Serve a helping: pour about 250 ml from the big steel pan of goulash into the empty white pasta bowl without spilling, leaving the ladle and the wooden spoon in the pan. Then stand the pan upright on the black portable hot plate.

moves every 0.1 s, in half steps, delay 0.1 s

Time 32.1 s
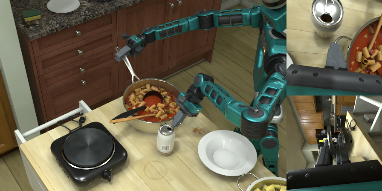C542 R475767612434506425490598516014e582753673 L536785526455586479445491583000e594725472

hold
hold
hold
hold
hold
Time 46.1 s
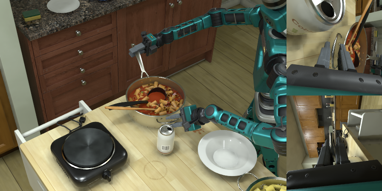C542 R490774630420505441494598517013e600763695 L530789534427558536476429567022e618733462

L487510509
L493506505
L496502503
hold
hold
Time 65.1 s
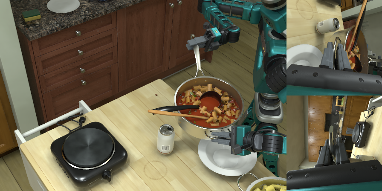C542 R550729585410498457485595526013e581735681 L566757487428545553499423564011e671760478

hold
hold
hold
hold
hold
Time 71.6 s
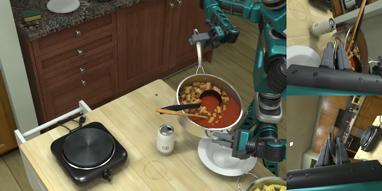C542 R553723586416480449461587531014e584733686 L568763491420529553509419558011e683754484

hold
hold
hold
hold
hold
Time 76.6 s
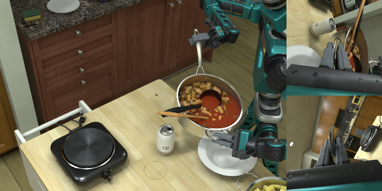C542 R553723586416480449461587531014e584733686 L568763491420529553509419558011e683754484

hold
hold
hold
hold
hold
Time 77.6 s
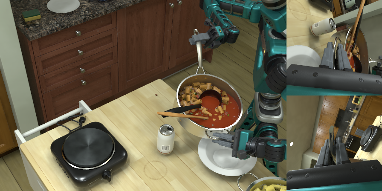C542 R553723586416480449461587531014e584733686 L568763491420529553509419558011e683754484

hold
hold
hold
hold
hold
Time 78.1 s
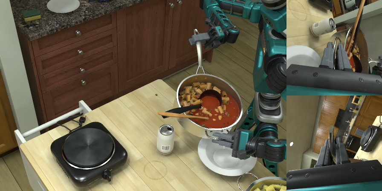C542 R553723586416480449461587531014e584733686 L568763491420529553509419558011e683754484

hold
hold
hold
hold
hold
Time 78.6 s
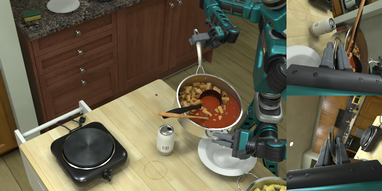C542 R553723586416480449461587531014e584733686 L568763491420529553509419558011e683754484

hold
hold
hold
hold
hold
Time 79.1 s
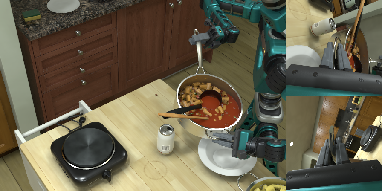C542 R553723586416480449461587531014e584733686 L568763491420529553509419558011e683754484

hold
hold
hold
hold
hold
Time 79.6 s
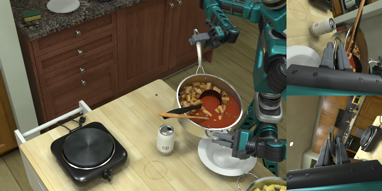C542 R553723586416480449461587531014e584733686 L568763491420529553509419558011e683754484

hold
hold
hold
hold
hold
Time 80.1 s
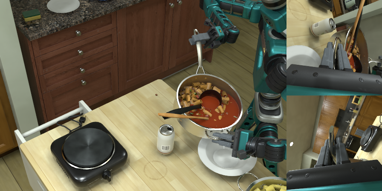C542 R553723586416480449461587531014e584733686 L568763491420529553509419558011e683754484

R505488498 L503488508504502502500e502488496
R506486496496498504500 L504490509e504486497
R507486495497498505500 L505492507504500502500e505484498
R509484496 L507492508504500502500e505480498
R511482496497498505500 L506492510505502503500e506476496
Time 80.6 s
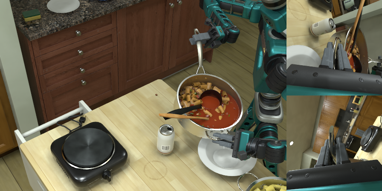C542 R553723585416479449460586531014e584732685 L569763491419527553510418557011e683752483

R512480495499498506500 L506492510504502504500e506472496
R513480493499498506500 L509494509504500504500e505472498
R513480491499498506500 L509494509504500504500e507474499
R513482493500498504500 L509494509505500503500e504474497
R511482492500498504500 L509492509505502503500e502476496
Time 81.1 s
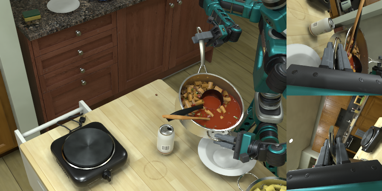C542 R556720584417479448457584534014e583730684 L570764491418522553512417554011e685746483

R510482494499498506500 L507492508505502503500e504480497
R509484496497498505500 L504492509e499490497
R509484496 L504492509504502502500e501490498
R508484497496498504500 L504490509503500504500e500492500
L504490509e500492500
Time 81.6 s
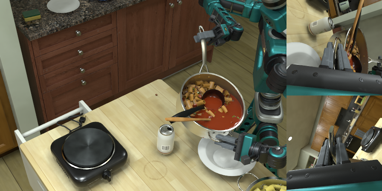C542 R557718583418479447455582536014e582727683 L571765491418520554513415552011e686743483

R505490498496498503500 L504488509502502501500e498496499
R503490499 Le498498499
hold
L502488510
hold
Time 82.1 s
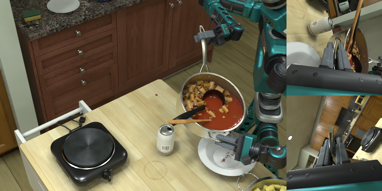C542 R557718583418478447455581536014e582727683 L571765491418519553513415551011e686742483

hold
hold
R504488497
R504486497496498503500 L503488508504502502500
R504484496
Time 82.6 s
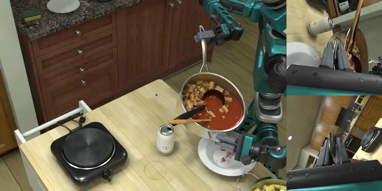C542 R557718583418479447455581537014e582727683 L571765491418519553514415551011e686743483

R504484496496498503500 Le497492496
L502488510504502502500
R504486497496498503500 Le500486496
Re499494497
hold
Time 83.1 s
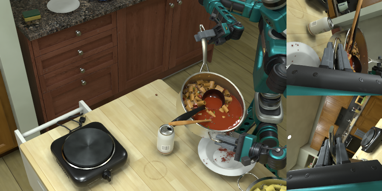C542 R558716582418479446454581538014e582726682 L571765491417518554514414550011e686742483

hold
hold
hold
hold
hold
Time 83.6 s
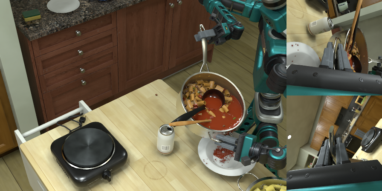C542 R558716582418479446454581538014e582725682 L571765491417518554514414550011e686741483

hold
hold
hold
hold
hold
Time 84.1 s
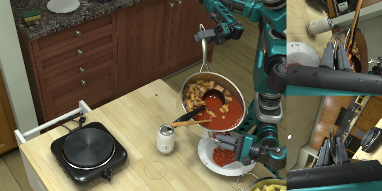C542 R558716582418479446454581538014e582725682 L571765491417518554514414550011e686741483

hold
hold
hold
hold
hold
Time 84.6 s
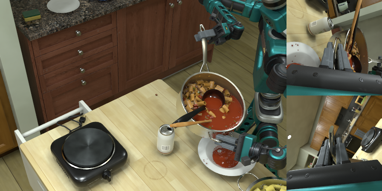C542 R558716582418479446454581538014e582725682 L571765491417518554514414550011e686741483

hold
hold
hold
hold
hold
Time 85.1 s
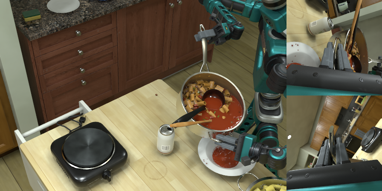C542 R558716582418479446454581538014e582725682 L571765491417518554514414550011e686741483

hold
hold
hold
hold
hold
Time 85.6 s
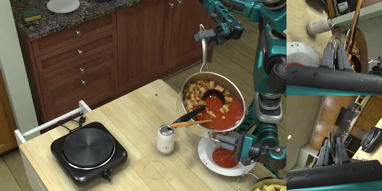C542 R558716582418479446454581538014e582725682 L571765491417518554514414550011e686741483

hold
hold
hold
hold
hold
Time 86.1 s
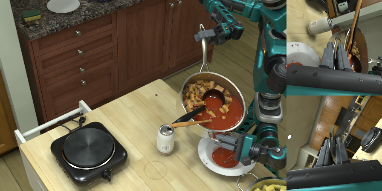C542 R558716582418479446454581538014e582725682 L571765491417518554514414550011e686741483

hold
hold
hold
hold
hold
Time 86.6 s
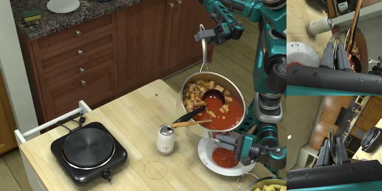C542 R558716582418479446454581538014e582725682 L571765491417518554514414550011e686741483

hold
hold
hold
hold
hold
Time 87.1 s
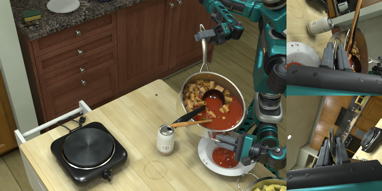C542 R558716582418479446454581538014e582725682 L571765491417518554514414550011e686741483

hold
hold
hold
hold
hold
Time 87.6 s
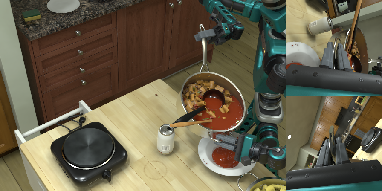C542 R558716582418479446454581538014e582725682 L571765491417518554514414550011e686741483

hold
hold
hold
hold
hold
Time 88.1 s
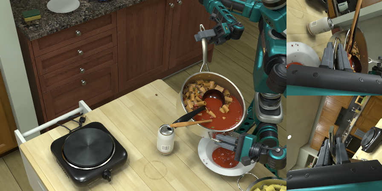C542 R558716582418479446454581538014e582725682 L571765491417518554514414550011e686741483

hold
hold
hold
hold
hold
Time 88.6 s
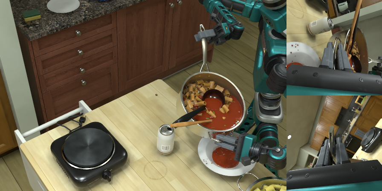C542 R558716582418479446454581538014e582725682 L571765491417518554514414550011e686741483

hold
hold
hold
hold
hold
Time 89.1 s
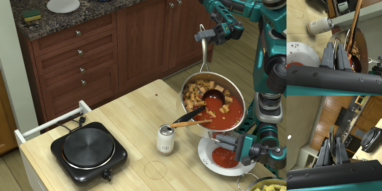C542 R558716582418479446454581538014e582725682 L571765491417518554514414550011e686741483

hold
hold
hold
hold
hold
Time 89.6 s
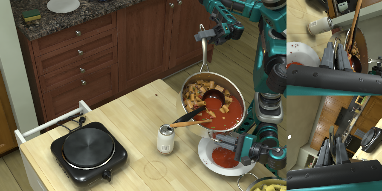C542 R558716582418479446454581538014e582725682 L571765491417518554514414550011e686741483

hold
hold
hold
hold
hold
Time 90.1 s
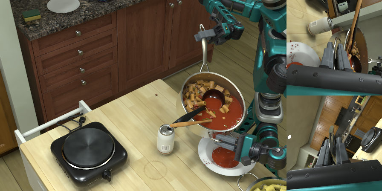C542 R558716582418479446454581538014e582725682 L571765491417518554514414550011e686741483

R505490498
R505488498496498503500 Le496488496
R504486496 L503488508504502502500e496488496
R504484496496498503500 L503490508e497490496
R504484496496498503500 L503490508504502502500e498484495
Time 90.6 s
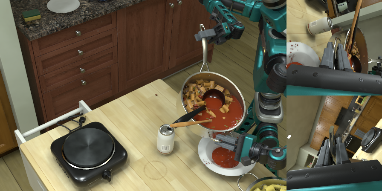C542 R558715582418479446454580538014e582724682 L571765491417517554514414549011e686740482

R504486497496498503500 Le498482495
hold
hold
hold
hold
